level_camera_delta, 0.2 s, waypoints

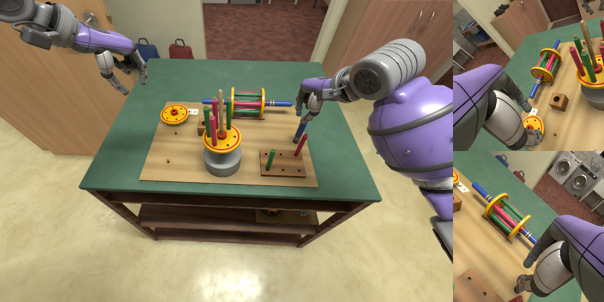R 198 353 378, -3 100 3, -20 -4 98, 4, tips 15 33 124, 16 61 125, 7 43 72, -10 41 66. L -216 268 392, 3 100 4, -70 5 -71, 17, tips 15 -24 125, 15 -70 125, 7 -44 74, -10 -40 66. Base. Head 3 53. Camera 549, 0 80 60, 100 0 0

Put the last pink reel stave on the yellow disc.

R531530497501510499501t500501500i500500500m500500502r500500500 L500500500500500500499t500500500i500501500m500500500r500500499 B500500500
